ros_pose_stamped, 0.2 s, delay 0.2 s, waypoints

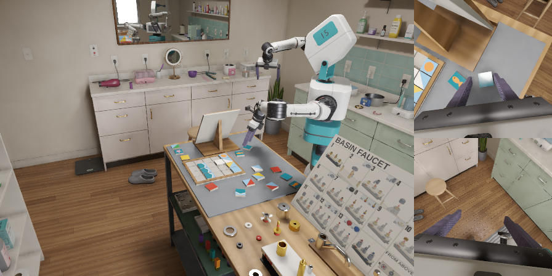R 441 -283 336, 0 -50 -87, -100 0 0, 128. L 444 190 56, 30 -4 -95, -15 -99 -1, 64. Base. Camera 101 1706 850, 33 -83 -45, -93 -38 1
right_pose: {position: {x: 0.4413, y: -0.2835, z: 0.3365}, orientation: {x: 0.682, y: -0.683, z: 0.183, w: 0.184}}
right_gripper: {position: 0.1280}
left_pose: {position: {x: 0.4445, y: 0.1895, z: 0.0563}, orientation: {x: 0.985, y: -0.075, z: 0.153, w: 0.008}}
left_gripper: {position: 0.0643}
base: {forward: 0.0000, left: 0.0000, turn_left: 0.000}

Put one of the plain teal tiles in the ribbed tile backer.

right_pose: {position: {x: 0.4417, y: -0.2823, z: 0.3365}, orientation: {x: 0.685, y: -0.681, z: 0.182, w: 0.182}}
left_pose: {position: {x: 0.4449, y: 0.1832, z: 0.0543}, orientation: {x: 0.986, y: -0.061, z: 0.155, w: 0.010}}
base: {forward: -0.0001, left: 0.0000, turn_left: 0.000}
